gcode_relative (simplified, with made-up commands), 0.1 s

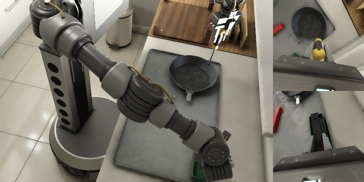R 658 -232 77, -14 69 -71, 98 19 0, 27. L 544 182 239, 0 2 -100, 69 72 1, 33. Base. Camera 588 -800 941, -24 61 -76, 90 43 6

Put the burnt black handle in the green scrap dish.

T1 G91 G1 X0.5 Y-0.1 Z-4.6 A0.0 B0.0 C0.0 S0.0
T2 G91 G1 X0.0 Y0.0 Z0.0 A0.0 B0.0 C0.0 S22.9
